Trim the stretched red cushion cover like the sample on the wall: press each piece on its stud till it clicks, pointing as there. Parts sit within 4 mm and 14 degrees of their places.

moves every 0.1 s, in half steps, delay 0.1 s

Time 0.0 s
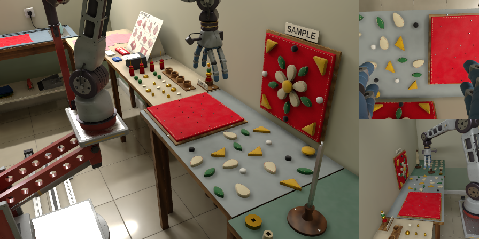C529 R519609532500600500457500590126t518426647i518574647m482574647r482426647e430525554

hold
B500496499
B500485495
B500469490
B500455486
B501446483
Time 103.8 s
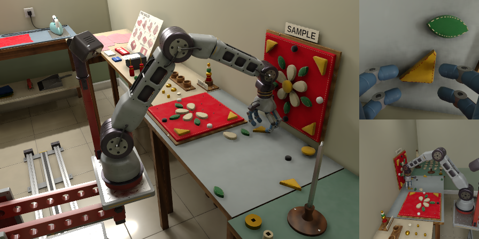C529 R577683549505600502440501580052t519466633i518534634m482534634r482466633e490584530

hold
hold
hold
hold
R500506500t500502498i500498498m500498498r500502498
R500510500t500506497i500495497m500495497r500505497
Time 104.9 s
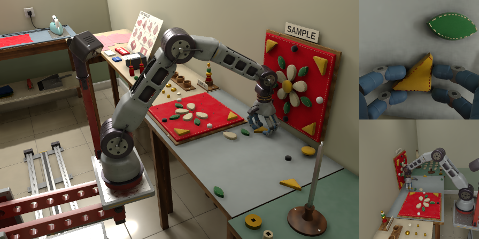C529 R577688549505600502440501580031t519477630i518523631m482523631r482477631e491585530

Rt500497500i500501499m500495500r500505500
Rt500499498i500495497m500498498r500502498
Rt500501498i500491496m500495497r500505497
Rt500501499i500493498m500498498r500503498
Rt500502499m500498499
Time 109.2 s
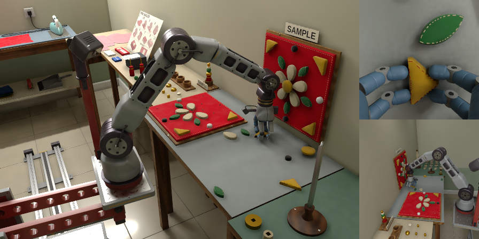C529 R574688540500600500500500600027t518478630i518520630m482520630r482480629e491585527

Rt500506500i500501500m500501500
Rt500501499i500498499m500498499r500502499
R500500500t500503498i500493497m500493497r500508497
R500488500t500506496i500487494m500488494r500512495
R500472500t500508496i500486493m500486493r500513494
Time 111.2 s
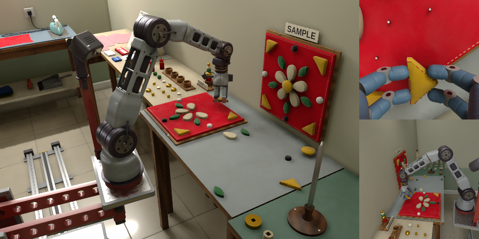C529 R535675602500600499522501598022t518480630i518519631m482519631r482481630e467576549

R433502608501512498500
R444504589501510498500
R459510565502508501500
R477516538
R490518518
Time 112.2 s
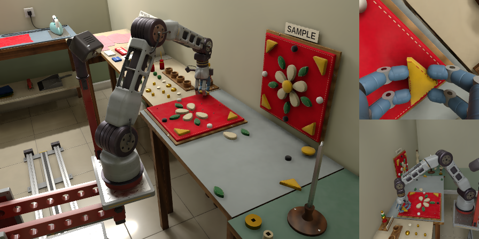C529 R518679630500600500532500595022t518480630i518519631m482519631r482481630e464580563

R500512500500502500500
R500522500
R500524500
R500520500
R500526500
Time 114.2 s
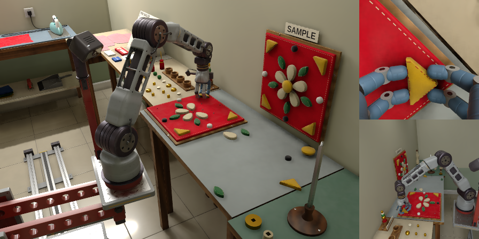C529 R518684630500600500533500594025t518478630i518519630m482519630r482478630e465582564

Rt500499500i500502500m500502500r500499500
Rt500499500
R500500500t500498500i500503500m500501500r500499500
R500498500t500494500i500508500m500505500r500495500
R500494500t500492501i500513501m500508501r500491501
R500484500t500495501i500509501m500508501r500494501
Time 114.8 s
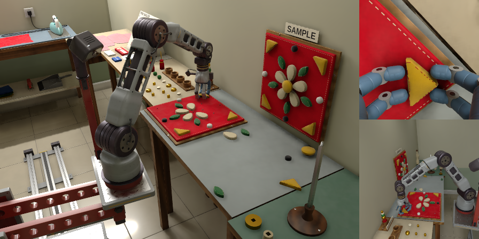C529 R518684630500600500533500594035t518473630i518524630m482523630r482475630e465582564

R501474498t500498500i500504500r500497500
R504464485500504500500
R508462468500510500500i500499500
R516474440500516500500
R522490414500522500500
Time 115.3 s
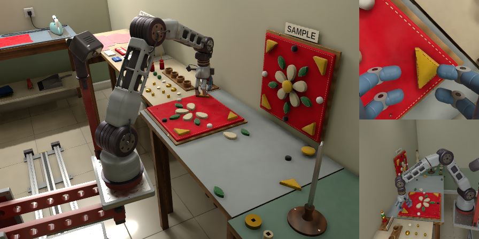C529 R519676626500600500537500593045t518470630i518530631m482530631r482470630e463579560

R529498389500528500500
R531498375498528499500
R533498369498528499500
R532500368500528500500
R533500369500530500500
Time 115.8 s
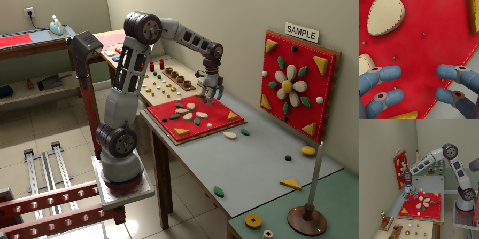C529 R526675598500600500557500582044t518470630i518530631m482530631r482470630e460572544

R533500369497530500500
R533500369497528500500
R533500369498528499500
R533500372498528499500
R530504379499528502500
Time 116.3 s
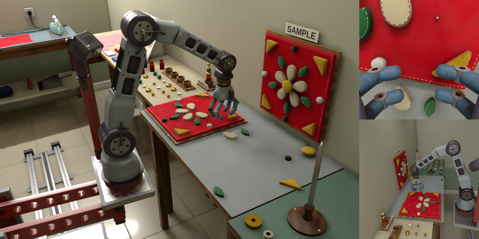C529 R536675559500600501579499562044t518470630i518530631m482530631r482470630e459569530

R525516401499524502500
R519530427498520499500
R510534459498512499500
R504528483498506499500
R501516496
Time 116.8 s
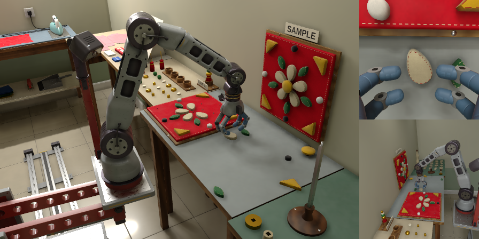C529 R541681539500600501588500547044t518470630i518530631m482530631r482470630e462569524

R500506497
hold
hold
R502514501
R502526501
R499528502
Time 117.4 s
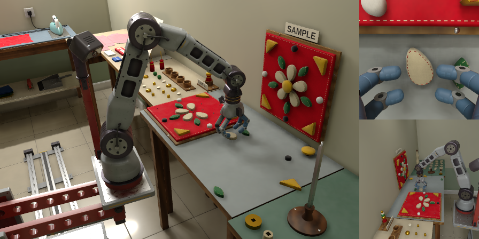C529 R542684538501600500589500546044t518470630i518530631m482530631r482470630e464570524

R499518502
R500510500
hold
hold
hold
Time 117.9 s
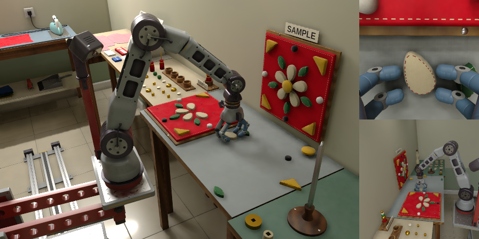C529 R542688538500600500589500546044t518470630i518530631m482530631r482470630e466571524

R500502500t500505500i500496500m500496500r500503500
R500504500t500508500i500493500m500493500r500507500
R500504500t500510500i500490500m500490500r500510500
Ri500489500m500489500r500511500
Rt500498499i500498498m500499498r500500499
Rt500500498i500495496m500497497r500500498
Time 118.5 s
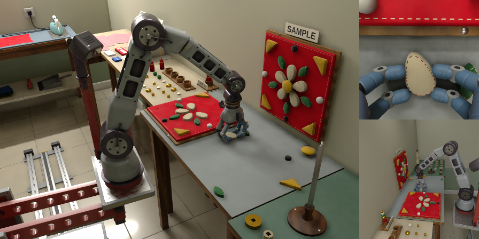C529 R542688538501600500589499546033t518475632i518524632m482523632r482481630e466571524

Rt500503497i500493495m500495496r500502497
Ri500494497m500496498
Rt500507498i500494499m500495499r500504499
Rt500506499i500495499m500496499r500503500
hold
Rt500506498i500493498m500495498r500504499
R501502498t500507498i500492498m500493498r500505498
R502502491t500507497i500491497
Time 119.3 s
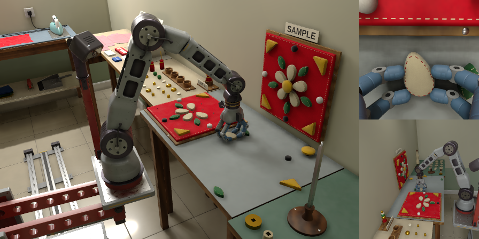C529 R542689538500600500589500546033t518475631i518523630m482522630r482480629e466571524

R503502481
R501502467
R502502457
R502502460499500502500
R502502473
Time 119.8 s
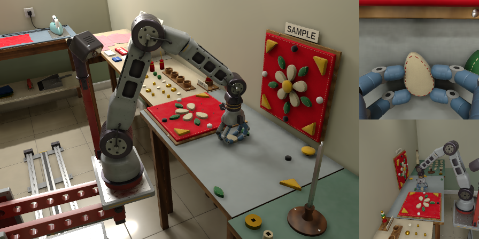C529 R542688532501600500589499546033t519475631i518523630m482522630r482480629e466571522

R502502486
hold
hold
hold
R500500500t500503499i500495499m500498499r500502499
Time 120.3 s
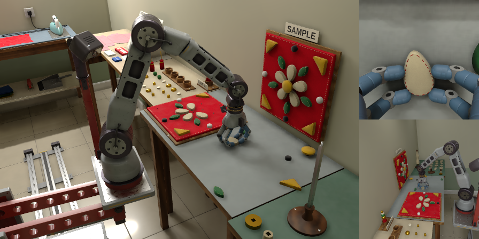C529 R542689528500600500589500546033t519475631i518524631m482520630r482481629e467571521

R500496500t500500499i500499500m500501500r500500501
R500486500t500499500i500501500r500499500
R500478500
R503474497500494500500t500498500i500502500m500502500r500498500
R505476494500488500500t500497500i500503500m500505500r500494500
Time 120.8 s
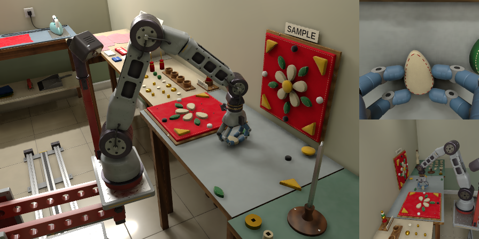C529 R542686528500600500589500546034t519474630i518524631m482521630r482480629e465570521

R509486492500482500500t500495500i500507500m500509500r500491501
R512496489500478500500t500493503i500509503m500511502r500489503
R508500491500482500500t500495502i500506502r500491503
hold
R501500498500498500500
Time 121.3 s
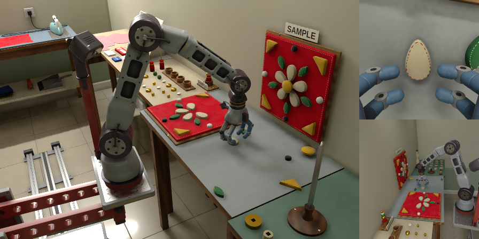C529 R544683526500600500580500559050t519467633i518533633m482532632r482469632e465570520

hold
hold
hold
R499518502500504500500t500505498i500497497m500496498r500503498
R497534500500506500500t500508498i500494497m500493498r500507498
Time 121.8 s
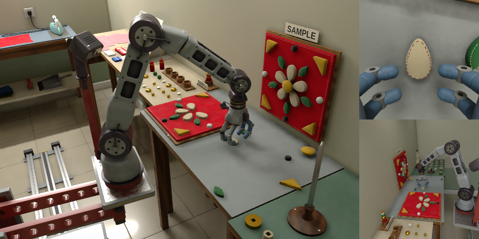C529 R544683526500600500580500560051t519466632i518533633m482533632r482467632e465570520

R498532499t500511499i500491499m500490499r500510499
R500516500500502500500t500509500i500489500m500489500r500511500
R500508500t500506500i500488500m500489500r500511500
Rt500502499i500497499m500499499r500501499
R500506500t500504498i500495497m500500498r500501498
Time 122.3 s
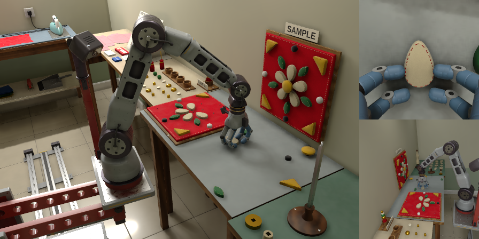C529 R544688526500600500582500558035t519475631i518526632m482519631r482480631e468571520

Rr500499498
hold
hold
R500490500
R499474502
R499456504500496500500t500506498i500492498m500498499r500502499
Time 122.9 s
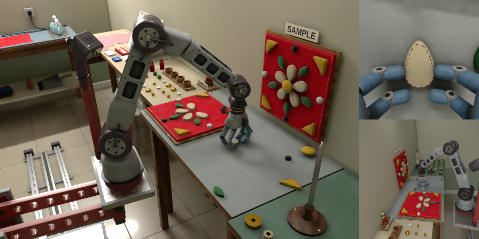C529 R544687526500600500582500558035t519475630i518526630m482521629r482480629e467571520

R497446513500490500500t500507498i500491498m500497499r500503499
R489452535500476500500i500490497m500496499r500504499
R479468563500458500500
R470484592500444500500t500508497i500488495m500496499r500503499
R464494613500436500500i500487495r500503499
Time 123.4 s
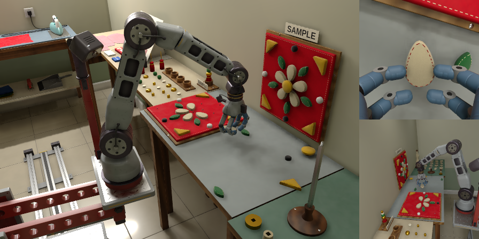C529 R542676533500600500570500571035t519476631i518527631m482517628r482483628e460568522

R459500625502434501500t500509496i500486494m500497498r500503498
R458500626502432501500
R458500626502432501500t500510495i500484494m500497499r500503499
R458500626502434501500
R459502625502434501500
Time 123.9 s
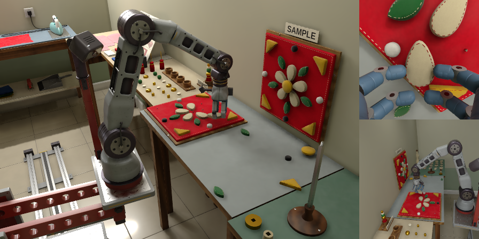C529 R531675566500600499516501599034t519476632i518526631m482513626r482487626e456568531

R460502617502434501500
R469502597502442501500
R477504572502454501500
R487510541503472500500
R493514518503486500500
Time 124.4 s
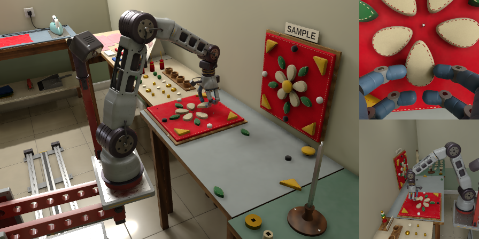C529 R521676594500600499461501592034t519476632i518526632m482512626r482488626e457570541

R499510504
hold
hold
hold
R500508497500498500500
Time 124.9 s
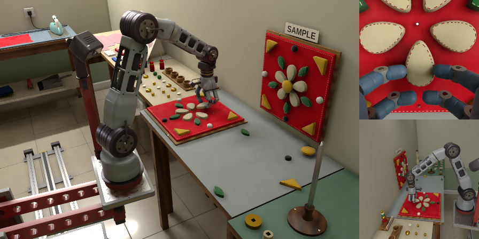C529 R521678596500600500456500590034t519476632i518526632m482512626r482488626e457571542

R500516497
R501520498
R501520498
R500526500
R500530500
